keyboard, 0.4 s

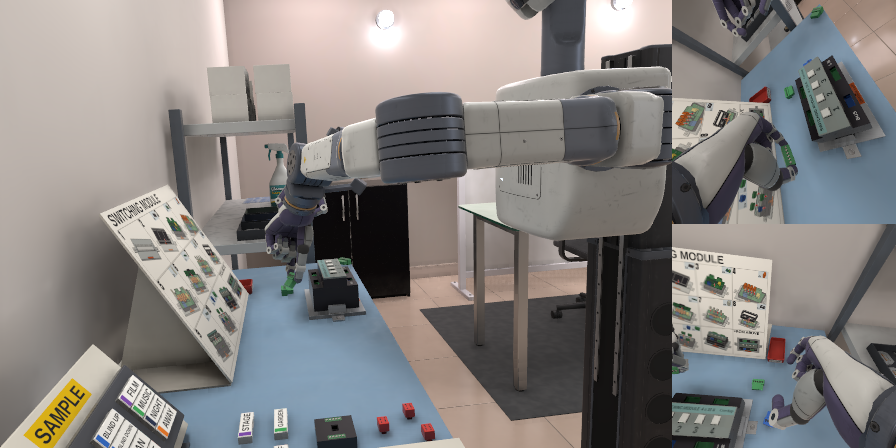R -93 186 1156, -7 87 -49, -99 0 14, 33, tips 15 13 110, 15 80 111, 7 43 74, -9 40 66, -22 39 60. L -93 256 914, -10 98 -20, 42 -14 -90, 17, tips 15 -24 124, 15 -68 125, 6 -44 63, -10 -41 57, -22 -41 51. Base. Camera 351, -1 18 98, 100 6 0

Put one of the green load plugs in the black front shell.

L> d16 r14 w31 i10 e7 l20 x15 ring -1 -2 -1
